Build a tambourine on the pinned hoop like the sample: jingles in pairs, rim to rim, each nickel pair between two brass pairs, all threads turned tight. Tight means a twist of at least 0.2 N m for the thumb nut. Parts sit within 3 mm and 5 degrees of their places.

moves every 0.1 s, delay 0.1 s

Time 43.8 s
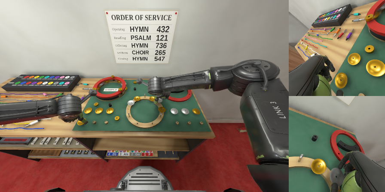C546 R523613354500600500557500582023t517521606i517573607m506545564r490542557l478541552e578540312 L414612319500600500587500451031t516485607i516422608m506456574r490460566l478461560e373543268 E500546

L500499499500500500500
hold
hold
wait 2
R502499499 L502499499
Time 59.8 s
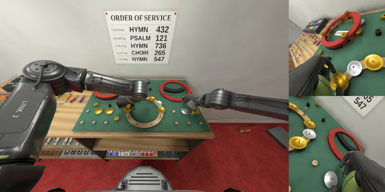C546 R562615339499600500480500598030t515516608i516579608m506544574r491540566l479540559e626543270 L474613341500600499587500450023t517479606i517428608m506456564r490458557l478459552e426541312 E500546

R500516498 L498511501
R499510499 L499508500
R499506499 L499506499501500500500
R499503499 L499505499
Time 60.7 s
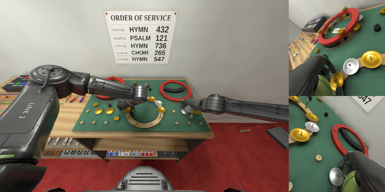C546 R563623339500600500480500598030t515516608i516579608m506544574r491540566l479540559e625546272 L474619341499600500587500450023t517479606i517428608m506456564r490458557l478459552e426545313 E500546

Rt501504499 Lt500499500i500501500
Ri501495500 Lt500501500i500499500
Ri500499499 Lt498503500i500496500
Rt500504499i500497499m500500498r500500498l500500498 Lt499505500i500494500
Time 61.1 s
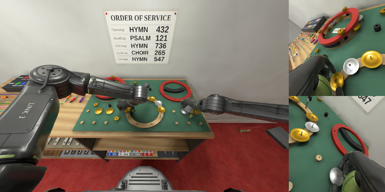C546 R563623339500600500480500598024t516519607i517573608m506544574r491540566l479540559e625546272 L474619341499600500587500450024t516480607i517427608m506456564r490458557l478459552e426545313 E500546

Rt500504499i500497499m500500497r500500497 Lm500501505r500502503l500501503
Rm500500497l500500497 Li499498500m500500506r501503504
Rm500500497r500500497 Lm500500506r500501506
R499498499t501504499i501496499m500500497r500500497l500500498 L499498499m500500505r500500504l501502503
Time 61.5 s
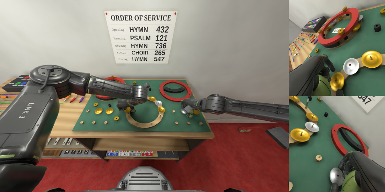C546 R563623339500600500480500598023t516521606i517573607m506544571r491540563l479540557e625546272 L474619341499600500587500450030t516484607i516422608m506456569r490461561l478460555e426545313 E500546

R499494499m500500497l500501498 L499492499r500499503l501502503
R497488500500501500500m500500497r499500497l500501498 L498484499500502500500m500500503r500500502
R489479503499507500500 L489480498500509500500r500500502l500500502
R478473507499515500500m500500497r500501498l500501498e485485525 L477481498500518500500
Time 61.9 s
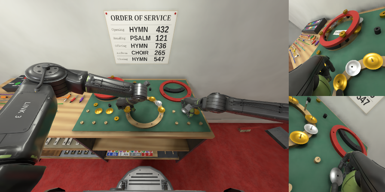C546 R562620339500600500483500598022t517521606i517573607m506544567r490540560l478541554e625546272 L473615341499600500585501447030t516484607i516422608m506456574r490460565l479462558e425543312 E500546

R465478511500522500500e469484544 L465488498499526499500
R454486516500526499500 L458495498499531499500l500499501
R449494519499527499500m500501499r499501499 L456499497500533500500e440493463
R450499518499528500500 L457500496500533500500e441496455
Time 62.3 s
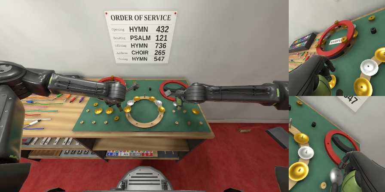C546 R546612345500600500517500599022t517521606i517573607m506544565r490541558l478541553e612539289 L458611341500600500557500418030t516484607i516422608m506456574r490460566l478461559e405537303 E500546

R454501516500526501500 L458499495500533499500e442503446
R460503513500522500500 L458499496500532499500e446508440
R470503510500516500500 L461502496500530500500e457515443
R481502507500511500500 L466505497500528500500e469520450
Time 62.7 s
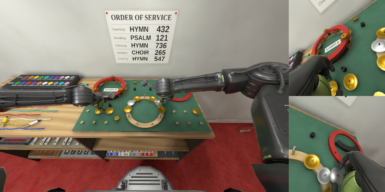C546 R529613352500600499548501587023t517521606i517573607m506545564r490542558l478542552e587540308 L442611339500600500516500401030t516484607i516422608m506456574r490460566l478461560e381538280 E500546

R492502503 L476507498500522500500e481514465
L486508499500514500500
R502498500501500501500 L495505499501507500500
L499502499
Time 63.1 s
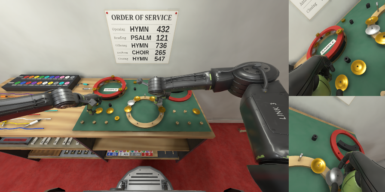C546 R523613354500600499557501582023t517521606i517573607m506545564r490542558l478542552e579541311 L430614339500600500482500402030t516484607i516422608m506456574r490460566l478461560e372543265 E500546

R501499499 L500499499
hold
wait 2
R502499499 L502499499
R503499499 L503499499
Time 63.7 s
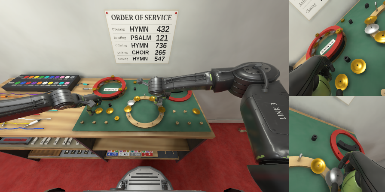C546 R523613354500600500557501582023t517521606i517573607m506545564r490542558l478542552e580541311 L430614339500600501482501402030t516484607i516422608m506456574r490460566l478461560e371544263 E500546

hold
hold
hold
R500506500 L500506499499500501500
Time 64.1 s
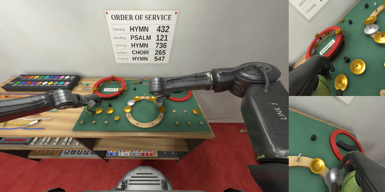C546 R524613354500600500557501582023t517521606i517573607m506545564r490542558l478542552e580541311 L430614339500600501482501402030t516484607i516422608m506456574r490460566l478461560e371544264 E500546

R500512500 L499513500
R501512500 L499513501
R501508499 L500509500e500507502
R500506498500500500500 L501506499e500508501
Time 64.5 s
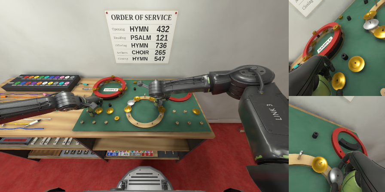C546 R524618354500600500557501582023t517521606i517573607m506545564r490542558l478542552e579544311 L430620339500600499482499402030t516484607i516422608m506456574r490460566l478461560e372545265 E500546

R500505499 L500504499
R501503499
hold
hold
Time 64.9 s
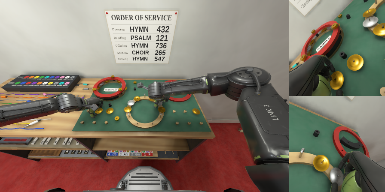C546 R524620354500600499557501582023t517521606i517573607m506545564r490542558l478542552e579546312 L430622339500600500482499402030t516484607i516422608m506456574r490460566l478461560e372547266 E500546

Rt500502500i500498499 Lt501495500i501504500
Rt500499500i500499500 L501499499
Rt500498500i500502500 Li501505500
Rt499496500i500505500 Lt500501499i500501499
Rt499496500 Lt500499499i500503499m500500498r500500499l501500499
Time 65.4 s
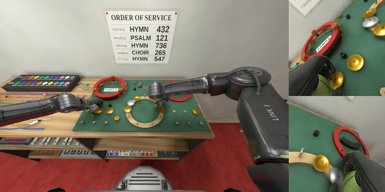C546 R524620354500600499557501582024t517520606i517573607m506545564r490542558l478542552e579546312 L430622339500600500482500402024t516480607i517426608m506456574r490460566l478461560e372548266 E500546

Ri499503500m500499503r500500502l500500502 Lt500497499i500504499m500500497r500500497l501500497
Rt500498500m500500506r500500504l500500503 Lm500500497
Rm500499507r500499503l501498505 Lm500500497r500500497l500500497
R501495499t500499500m500500506r500500502l500499502 L501496499t501497500i501505499m500500497r500500497
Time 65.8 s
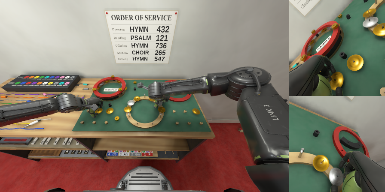C546 R524620354500600499557501582029t516517607i516578607m506544567r490541560l478541554e579546312 L430622339500600500482500402023t516479606i517427607m506456572r490460564l479461557e372547266 E500546

R501487499m500500504r500500502l500500502 L501492499m500500497r500500497l500500498
R510481496500502500500l500500502 L506485501500498500500t500496499m500500497r500500497l501499498
R525480492500506500500m500500501r500500502 L515476504500495500500m500500497r500499498
R540485490500509500500r500500502e528488487 L527475510500492500500
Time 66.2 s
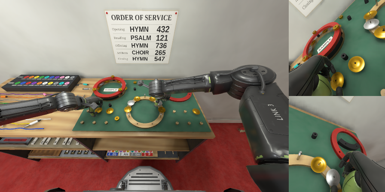C546 R525616353500600499558500582030t516516607i516578607m506544573r490541563l478540558e581543311 L431619340500600499483499401022t517479607i517428608m506456568r490460560l479460554e372547266 E500546

R549493488500511500500m500500501r500500502e534492483 L539483515500488500500m500499498r500499498l500499499
R553497486500512500500l501499501e537497480 L546491519500486501500e536489553
R553499486500512500500r500499501e537500477 L549496520500486501500e541491553
R553500486500512500500e535501475 L548498519501486500500r499499499l500500499e547496549
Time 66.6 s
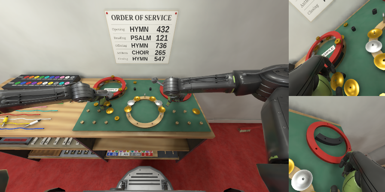C546 R545612349500600500570500571030t516516607i516578607m506544574r490541565l478540559e596540304 L446611346500600499499499400023t517479606i517428608m506455565r490459558l479459553e382542283 E500546

R553500485500512499500e534502473 L548499518501485500500e550498544
R550502485500512499500e530502473 L547499518501485500500
R546506487500511500500 L548499519501486500500
R536507490500509500500 L545501518500487500500
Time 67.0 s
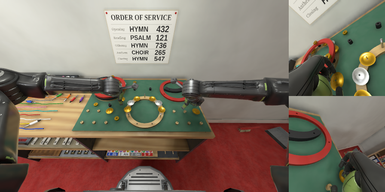C546 R568612342500600500582500557030t516516607i516578607m506544574r490540566l479539560e611540292 L467611355500600500522500402023t517479606i517428608m506455565r490458557l479459552e403541302 E500546

R525506493500506499500 L540502516500488500500
R513504496500503499500 L531503512501491500500
R504501498 L521503508501494500500e531504509
L511501505501496500500e517500504
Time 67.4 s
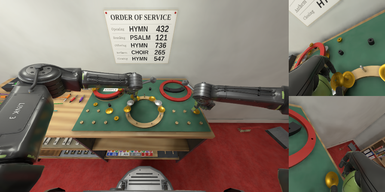C546 R580615339500600500587500549030t516516607i516578607m506544574r490540566l479539560e616543284 L484612362500600499539499408023t517479606i517428608m506455565r490458557l479459552e423544312 E500546

R498498499500500500500 L504500501
hold
L499499499
hold
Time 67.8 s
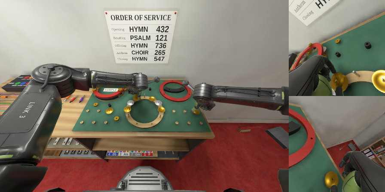C546 R580616339500600500587500549030t516516607i516578607m506544574r490540566l479539560e617543284 L488613363500600500542500409023t517479606i517428608m506455565r490458557l479459552e428544313 E500546

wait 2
R498498499 L497499500
hold
L498499499
hold
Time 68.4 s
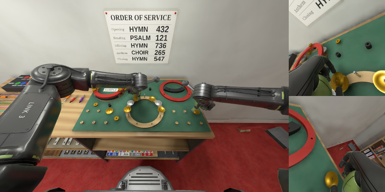C546 R580615339500600500587500549030t516516607i516578607m506544574r490540566l479539560e617543285 L487613364500600500542500409023t517479606i517428608m506455565r490458557l479459552e428544313 E500546

hold
R499507498 L500504499
R499515496 L500509499
R499515497 L500509499
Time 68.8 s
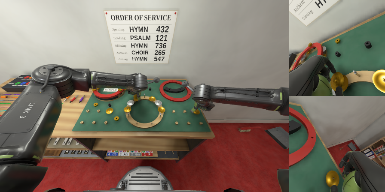C546 R580618339500600500587500549030t516516607i516578607m506544574r490540566l479539560e617543285 L488615363500600500542500409023t517479606i517428608m506455565r490458557l479459552e428545313 E500546

R499510498 L500507499
R499506499 L499506499
R499503499 L499505499
R499501499
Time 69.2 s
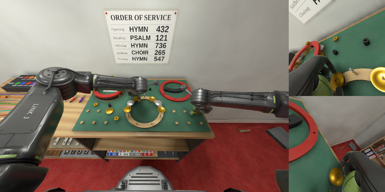C546 R579622339500600500587500549030t516516607i516578607m506544574r490540566l479539560e616546286 L488618363500600500542500409023t517479606i517428608m506455565r490458557l479459552e429547313 E500546

hold
hold
Rt501504499i501495500 Lt500497500i501504499
Rt501505499 Lt500499500i500501500
Rt501505500i501495501 L499499499t500501500i500499500
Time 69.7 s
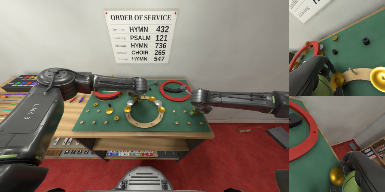C546 R579623339500600500587500549027t516518606i516575607m506544574r490540566l479539560e616546286 L488619363500600500542500409023t517479607i517428608m506455565r490458557l479459552e429548313 E500546

Rt500501500i500499500 Lt499503500i499496500
Rt500502500i500497499m500500497r500500498l500500498 Lt498505501i499494500
Rr500500497l501500497 Lt499505501m500501504r500500503l500501503
Rt500504499i500497499m500500497r500500497 Lt500503500m500500506r500501504
